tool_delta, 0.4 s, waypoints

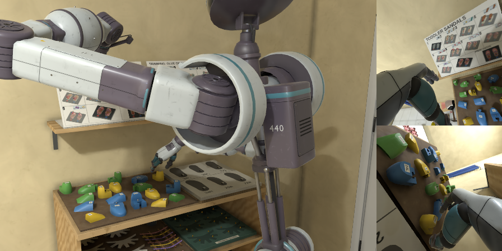R -143 615 1756, -35 83 44, -79 -1 -61, 46, tips 22 12 154, 22 102 155, 8 54 93. L -348 169 1349, 0 100 0, 77 0 -64, 119, tips 22 14 152, 30 -130 154, 6 -130 154. Camera 688, 0 22 98, 100 0 0

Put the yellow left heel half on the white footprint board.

R520500528500500500477t500516500i501482500m500500500 L500500499
